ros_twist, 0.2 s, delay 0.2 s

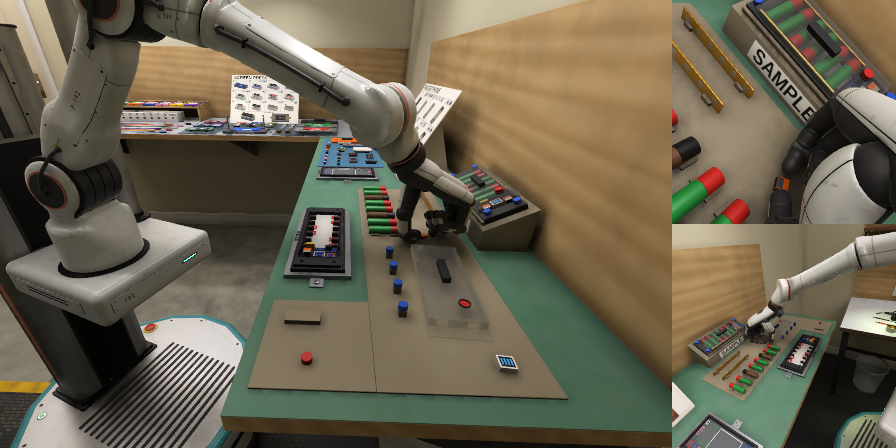R 721 239 821, 0 1 -100, 75 66 0, 8, tips 24 46 155, 25 88 157, 9 61 105, -14 57 93, -30 55 85. Base. Camera 749 -343 1143, -32 83 -46, 93 37 1

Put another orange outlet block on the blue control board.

twist: {linear: {x: 0.000, y: 0.000, z: 0.000}, angular: {x: 0.00, y: 0.00, z: 0.00}}
gripper: {position: 0.000}
thumb: {thumb_x: 0.000, thumb_y: 0.009, thumb_z: 0.000}
index: {index_x: 0.002, index_y: -0.017, index_z: 0.005}
middle: {middle_x: 0.000, middle_y: 0.000, middle_z: 0.000}
ring: {ring_x: 0.000, ring_y: 0.000, ring_z: 0.000}
little: {little_x: 0.000, little_y: 0.000, little_z: 0.000}
cmd_vel: {linear: {x: 0.000, y: 0.000}, angular: {z: 0.00}}
